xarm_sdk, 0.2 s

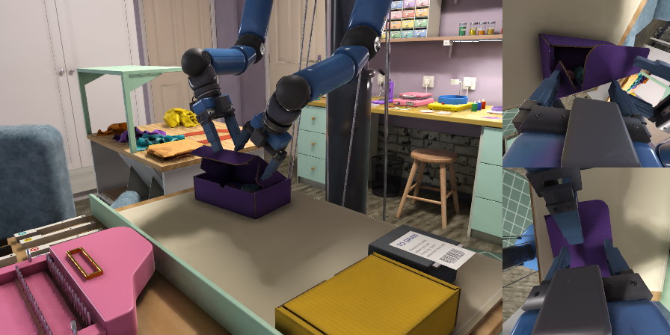R 582 -11 185, 0 43 -90, 100 -4 -2, 66. L 567 60 147, -10 -60 -79, 1 -80 60, 94. Base. Camera 1333 670 423, -75 -60 -29, -62 78 -3
right.set_servo_cartesian([581.9, -10.6, 185.0, -178.6, -25.2, 86.9])
right.set_gripper_position(593)
left.set_servo_cartesian([566.5, 60.1, 147.1, 142.8, 5.0, -3.2])
left.set_gripper_position(849)
base.move(0.0, 0.0, 0.0)

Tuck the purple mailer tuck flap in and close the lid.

right.set_servo_cartesian([586.4, -11.4, 174.5, -179.4, -25.1, 87.0])
left.set_servo_cartesian([567.1, 61.2, 155.1, 142.9, 4.6, -3.2])
base.move(0.1, 0.0, 0.0)
